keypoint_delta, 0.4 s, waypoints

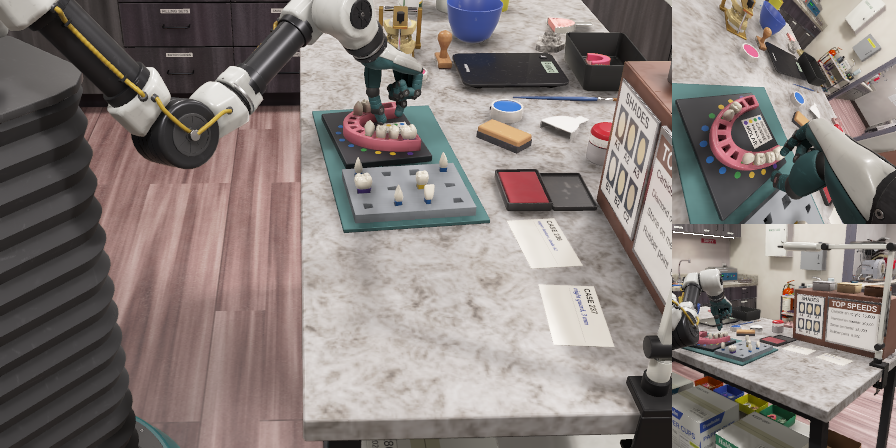R 97 613 1298, 7 99 -8, 73 0 68, 13, tips 15 27 124, 15 67 125, 6 43 72, -10 40 63, -22 40 57. Base. Camera 706, 1 54 84, 100 -1 0

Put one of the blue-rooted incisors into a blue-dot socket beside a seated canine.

R570504459501496485509493451t501500500i499499501m500501503r500500503l500500502 B500500500
